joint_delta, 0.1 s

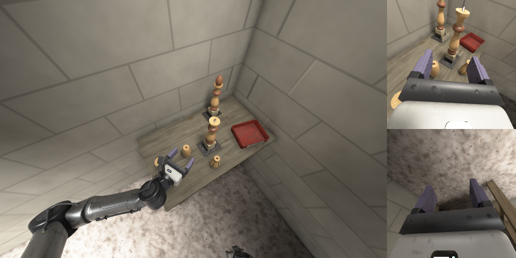R joints -9 33 -82 72 -8 -39 85, -10 -234 442, 0 0 -100, -8 100 0, 71. L joints 35 39 -74 133 -22 -51 -113, 419 24 976, 79 -59 -18, -60 -80 0, 73. Torso joints 358. Base. Head -4 58. Camera 229 -6 1493, 53 -4 -85, -7 -100 0

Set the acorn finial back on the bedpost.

R499499500500499499500500 L500501500501500500500500 B476548487
